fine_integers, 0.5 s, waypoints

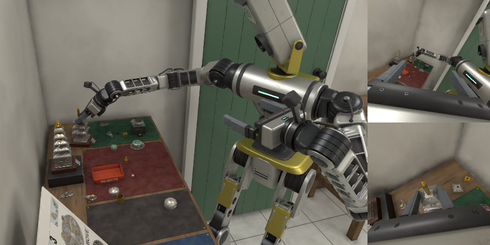R 391 -701 121, 48 -56 -68, -76 -65 1, 43. L 419 88 441, -25 -97 -7, -96 24 12, 110. Base. Camera 1032 393 750, -69 -56 -46, -65 76 6
39148,-70117,12082,23691,-10773,10342,4302,41949,8843,44135,11354,-12942,9082,11000,0,0,0

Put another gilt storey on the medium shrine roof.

39152,-70113,11981,23664,-10729,10305,6002,41968,8822,44127,11355,-12942,9079,11000,-23,0,0
